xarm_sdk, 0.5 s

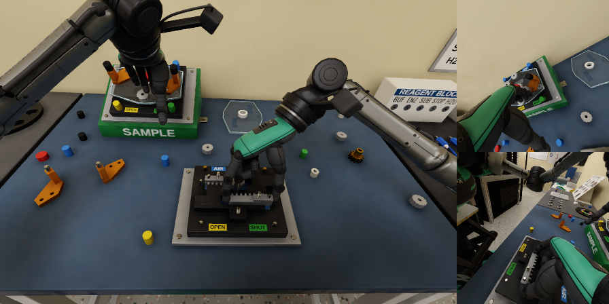R 384 -143 60, -41 10 -90, 21 98 1, 47, tips 14 6 125, 15 92 126, 6 45 62, -10 43 56, -22 42 51. L 596 -10 133, 0 0 -100, -100 0 0, 96, tips 15 12 123, 21 -106 124, 4 -106 125, -13 -107 122, -28 -104 102. Base. Head -16 32. Camera 175 -24 380, 69 -23 -69, -26 -96 6
right.set_servo_cartesian([384.1, -142.5, 60.5, 179.1, -25.2, 168.0])
right.set_gripper_position(416)
right.move_thumb(14.3, 6.5, 124.6)
right.move_index(14.8, 91.6, 126.2)
right.move_middle(6.4, 45.4, 62.5)
right.move_ring(-9.7, 43.2, 55.8)
right.move_little(-22.2, 41.9, 50.7)
left.set_servo_cartesian([596.2, -10.4, 133.2, 180.0, 0.0, -89.9])
left.set_gripper_position(850)
left.move_thumb(15.0, 12.1, 123.1)
left.move_index(21.1, -105.6, 124.2)
left.move_middle(4.2, -106.2, 125.3)
left.move_ring(-12.6, -106.9, 121.5)
left.move_little(-28.1, -104.4, 102.2)
base.move(0.0, 0.0, 0.0)
head.move(-15.6, 31.9)

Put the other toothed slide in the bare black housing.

right.set_servo_cartesian([384.4, -142.6, 58.5, 179.1, -25.5, 168.0])
right.set_gripper_position(284)
right.move_thumb(16.3, 22.5, 123.6)
right.move_index(15.7, 76.6, 126.2)
right.move_middle(6.4, 44.6, 63.0)
right.move_ring(-9.8, 43.4, 55.7)
right.move_little(-21.7, 41.5, 51.0)
left.set_servo_cartesian([596.4, -10.4, 133.1, 180.0, 0.0, -89.9])
left.move_thumb(15.0, 12.0, 123.1)
left.move_middle(3.9, -106.9, 125.3)
head.move(-15.8, 31.9)
